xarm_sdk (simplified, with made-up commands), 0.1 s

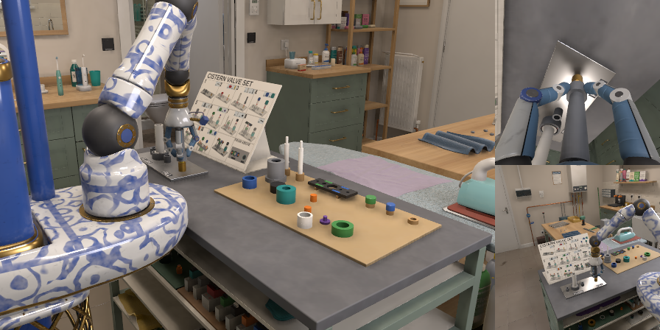R 381 328 68, 1 1 -100, -100 3 -1, 25, tips 0 -21 146, 17 9 146, -18 10 146. Base. Camera -250 -947 503, 54 78 -32, 82 -57 0
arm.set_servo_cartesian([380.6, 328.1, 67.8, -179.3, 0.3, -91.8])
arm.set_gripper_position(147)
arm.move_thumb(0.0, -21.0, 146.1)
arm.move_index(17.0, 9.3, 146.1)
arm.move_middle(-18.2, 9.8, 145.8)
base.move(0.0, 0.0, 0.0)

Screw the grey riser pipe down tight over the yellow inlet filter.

arm.set_servo_cartesian([380.1, 327.4, 61.5, -179.3, 0.3, -91.9])
arm.set_gripper_position(60)
arm.move_thumb(0.0, -5.0, 138.7)
arm.move_index(-1.5, -3.0, 135.0)
arm.move_middle(-0.1, -1.1, 135.8)
base.move(0.0, 0.1, 0.0)
